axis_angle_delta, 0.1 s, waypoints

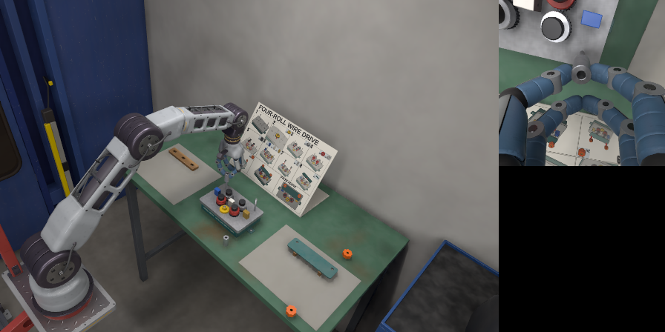R 975 -32 130, -1 -1 -100, -25 97 -1, 13, tips 18 -15 146, 18 14 146, -18 6 144, -18 -6 144. Base. Camera 125 -819 1156, 59 48 -65, 69 -72 9

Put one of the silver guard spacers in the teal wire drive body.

position: 0.0 0.0 -0.6; rotation: 0.06 -0.66 -0.75 0.2; gripper: 0.0; thumb: 0.0 1.3 -0.6; index: 0.0 -1.8 -0.8; middle: 0.0 -1.2 -0.6; ring: 0.0 1.1 -0.6
base: -0.1 0.0 0.0
